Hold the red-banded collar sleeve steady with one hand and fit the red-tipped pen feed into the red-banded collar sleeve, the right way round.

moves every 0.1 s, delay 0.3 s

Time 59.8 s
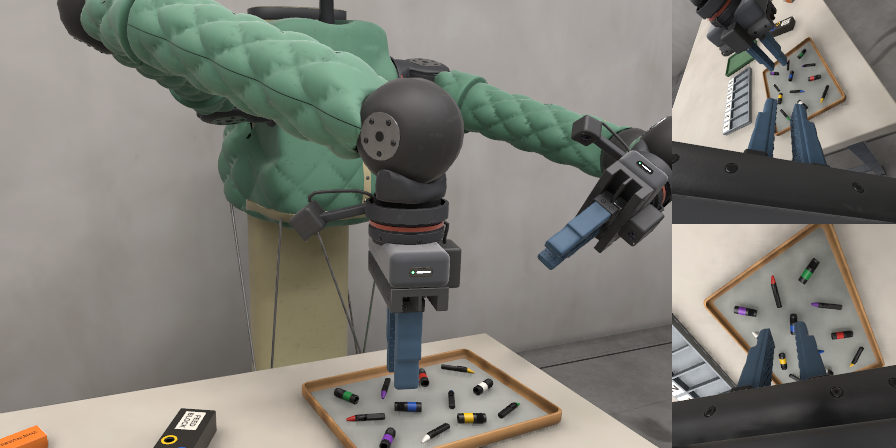C513 R512569382500600500489500599022e423479468 L552547407421542455498571571016e637540551

R488516499
R492517500
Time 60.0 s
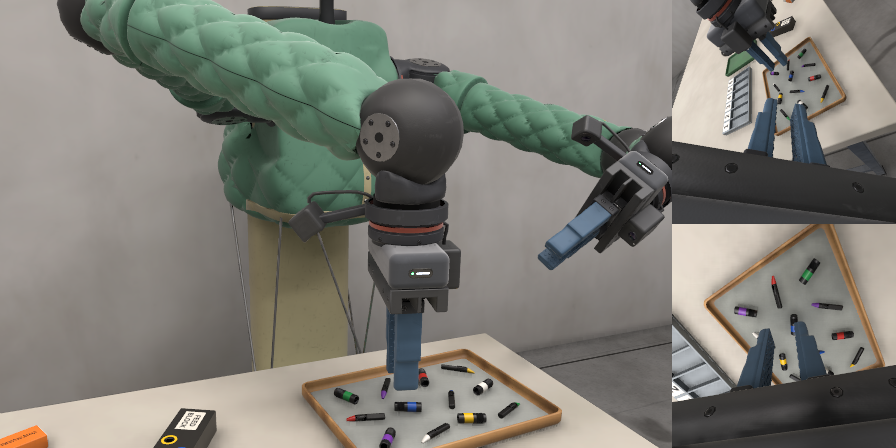C513 R512569382500600500489500599014e423480468 L552548407421542455498571571016e637540551

R496513501
R499509501
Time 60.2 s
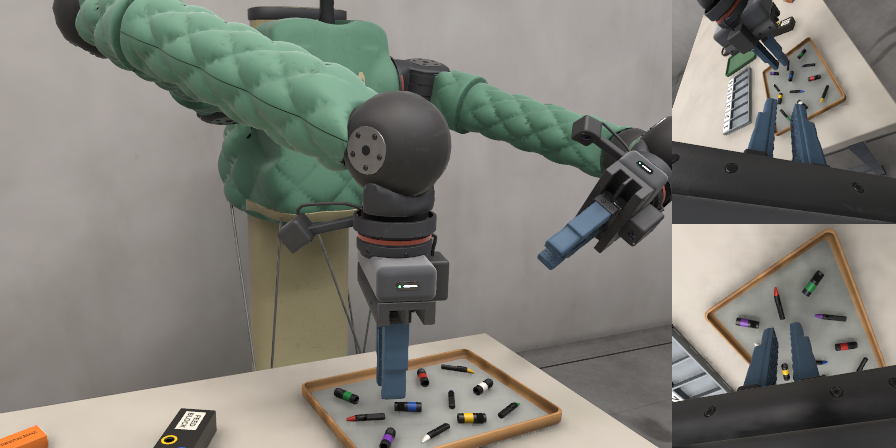C513 R509572381500600500489500599014e421481468 L552547407421542455498571571016e637540551

R500504501
hold
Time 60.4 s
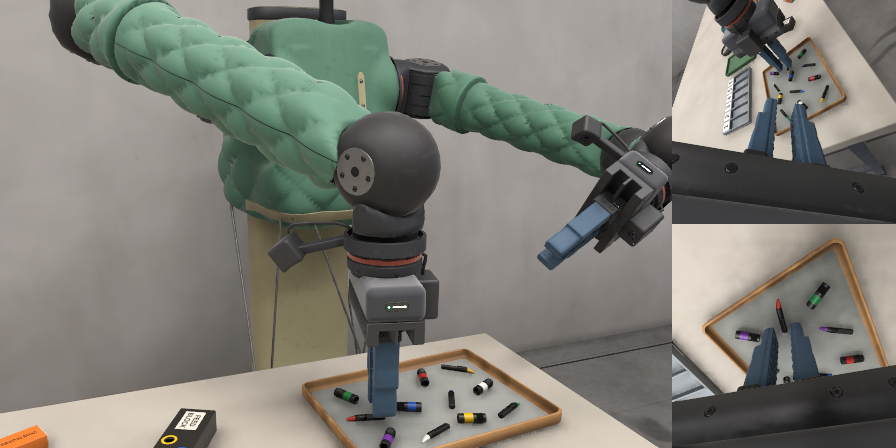C513 R508576381500600500489500599014e420483467 L552548407421542455498571571016e637540551

hold
hold
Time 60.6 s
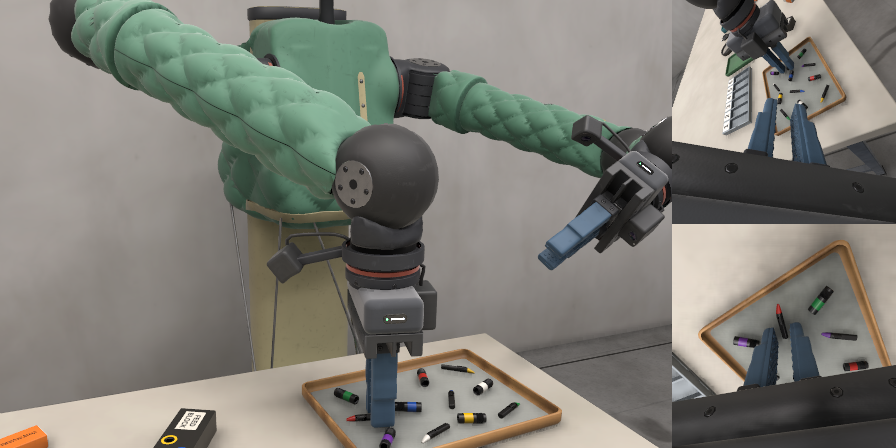C513 R507578381500600500489500599014e420484467 L552548407421542455498571571016e637540551

hold
R501497502
R501496503e512505498
hold
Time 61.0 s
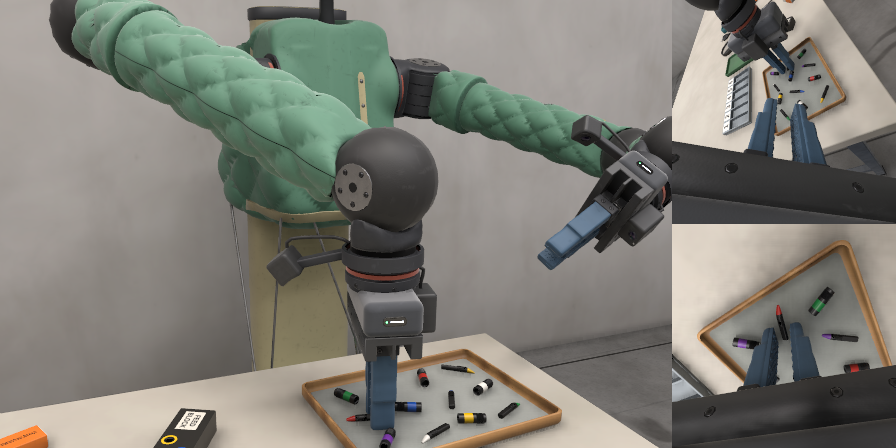C513 R507578381500600500489500599014e420484467 L552548407421542455498571571016e637540551

hold
hold
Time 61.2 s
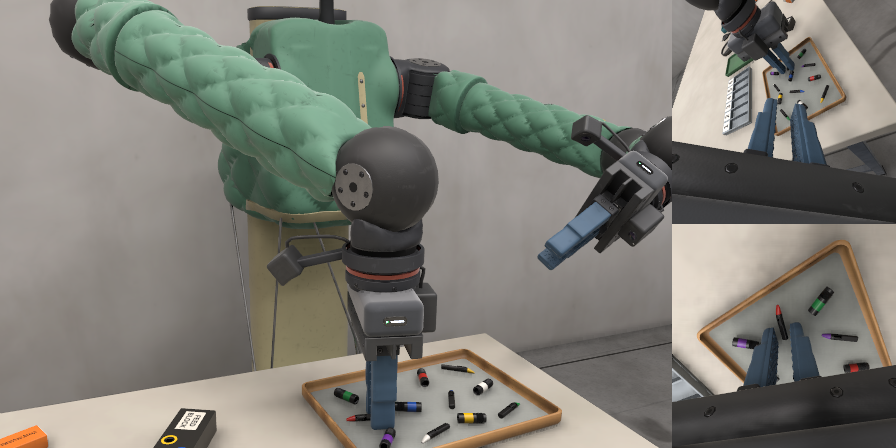C513 R507578381500600500489500599014e420484467 L552548407421542455498571571016e637540551

hold
R500498501
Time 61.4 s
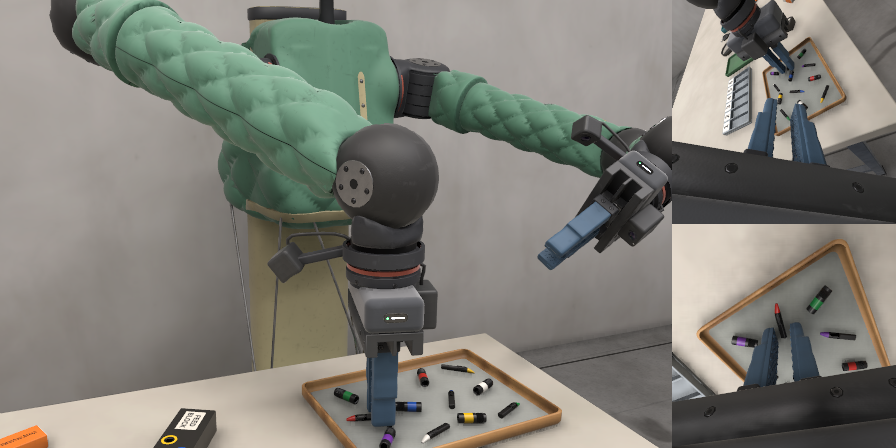C513 R508578381500600500489500599014e420483467 L552547407421542455498571571016e637540551

R500498501500500500486
hold
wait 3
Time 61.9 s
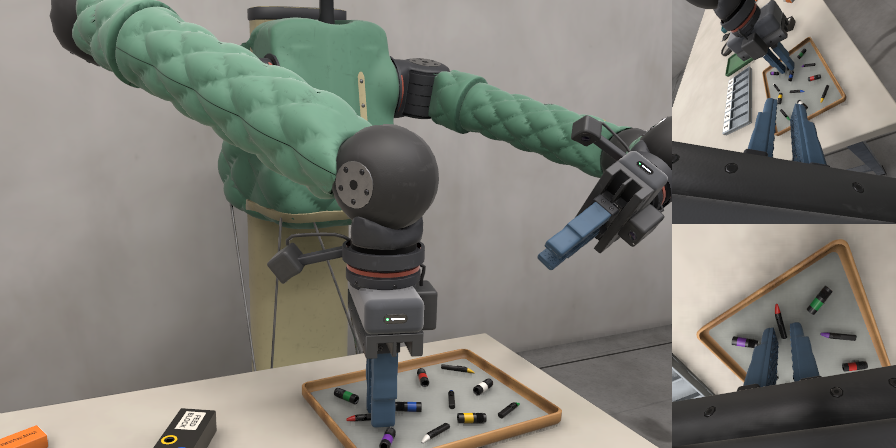C513 R508578381500600500489500599014e420483467 L552548407421542455498571571016e637540551

hold
R500497501
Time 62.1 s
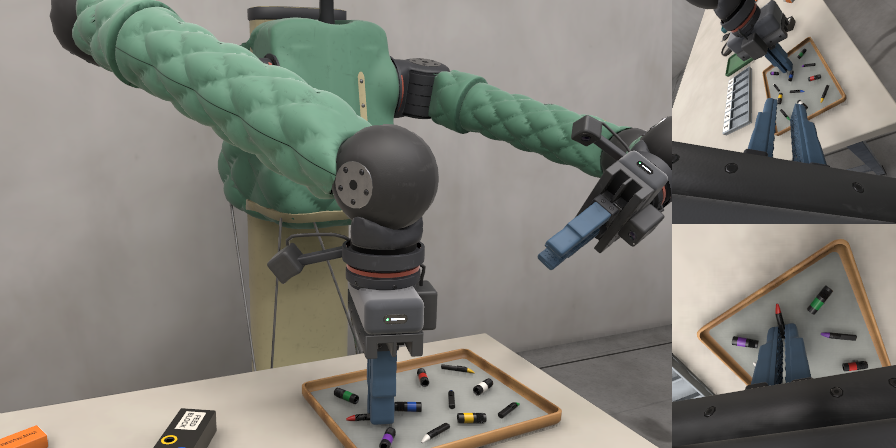C513 R508578381500600500489500599005e420483467 L552548407421542455498571571016e637540551

R500490501500498500500
R500483501500495500500
R501483502500484498500
R501487503501470496500
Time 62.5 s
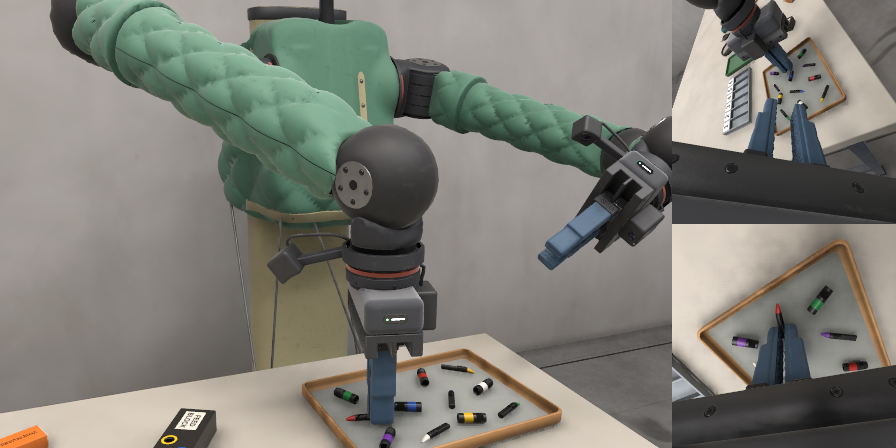C513 R507578381500600500489500599004e420483467 L552548407421542455498571571016e637540551

R502489503501459495500
R503488502500452494500
